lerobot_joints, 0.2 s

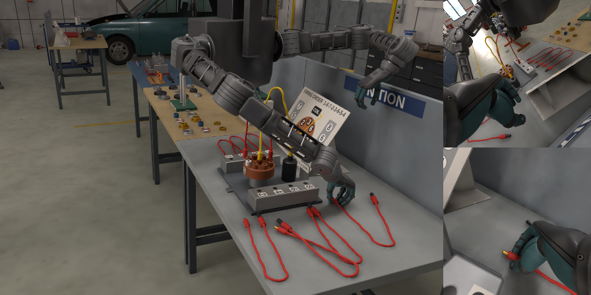R joints 79 7 -122 60 -38 29 128, 530 78 815, -16 5 -99, 25 97 1, 15, tips 15 29 124, 21 58 126, 4 59 125, -12 59 121. L joints 104 66 -102 101 -55 92 103, 432 308 1111, -7 19 -98, 43 89 15, 28, tips 15 -25 125, 21 -69 126, 4 -68 126, -12 -68 122. Torso joints 405. Base. Camera 1257 -915 1500, -76 52 -39, 56 83 2
{"right_j1.pos": 78.9, "right_j2.pos": 6.5, "right_j3.pos": -122.3, "right_j4.pos": 60.3, "right_j5.pos": -38.2, "right_j6.pos": 29.3, "right_j7.pos": 127.7, "right_grip.pos": 15, "right_thumb_x.pos": 15.1, "right_thumb_y.pos": 28.8, "right_thumb_z.pos": 124.2, "right_index_x.pos": 20.9, "right_index_y.pos": 58.3, "right_index_z.pos": 125.7, "right_middle_x.pos": 4.4, "right_middle_y.pos": 58.5, "right_middle_z.pos": 124.5, "right_ring_x.pos": -12.3, "right_ring_y.pos": 58.7, "right_ring_z.pos": 121.3, "left_j1.pos": 104.3, "left_j2.pos": 65.9, "left_j3.pos": -102.1, "left_j4.pos": 101.3, "left_j5.pos": -54.6, "left_j6.pos": 92.1, "left_j7.pos": 102.7, "left_grip.pos": 29, "left_thumb_x.pos": 14.9, "left_thumb_y.pos": -25.2, "left_thumb_z.pos": 124.7, "left_index_x.pos": 21.1, "left_index_y.pos": -68.6, "left_index_z.pos": 125.6, "left_middle_x.pos": 3.9, "left_middle_y.pos": -68.1, "left_middle_z.pos": 125.7, "left_ring_x.pos": -12.3, "left_ring_y.pos": -68.5, "left_ring_z.pos": 121.7, "t1.pos": 405.0, "forward.pos": 0.0, "left.pos": 0.0, "turn_left.pos": 0.0}

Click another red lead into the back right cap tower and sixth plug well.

{"right_j1.pos": 79.5, "right_j2.pos": 6.9, "right_j3.pos": -122.8, "right_j4.pos": 61.2, "right_j5.pos": -38.2, "right_j6.pos": 29.3, "right_j7.pos": 128.4, "right_grip.pos": 0, "right_thumb_x.pos": 16.7, "right_thumb_y.pos": 47.1, "right_thumb_z.pos": 118.7, "right_index_x.pos": 20.4, "right_index_y.pos": 49.2, "right_index_z.pos": 121.7, "right_middle_x.pos": 4.4, "right_middle_y.pos": 57.2, "right_middle_z.pos": 123.0, "right_ring_x.pos": -12.2, "right_ring_y.pos": 54.5, "right_ring_z.pos": 121.2, "left_j1.pos": 104.4, "left_j2.pos": 65.9, "left_j3.pos": -102.1, "left_j4.pos": 101.4, "left_j5.pos": -54.6, "left_j6.pos": 92.1, "left_j7.pos": 102.8, "left_grip.pos": 29, "left_thumb_x.pos": 14.4, "left_thumb_y.pos": -24.4, "left_thumb_z.pos": 124.8, "left_index_x.pos": 21.1, "left_index_y.pos": -68.7, "left_index_z.pos": 125.6, "left_middle_x.pos": 3.9, "left_middle_y.pos": -68.6, "left_middle_z.pos": 125.7, "left_ring_x.pos": -12.6, "left_ring_y.pos": -69.1, "left_ring_z.pos": 121.7, "t1.pos": 404.7, "forward.pos": 0.0, "left.pos": 0.0, "turn_left.pos": 0.0}
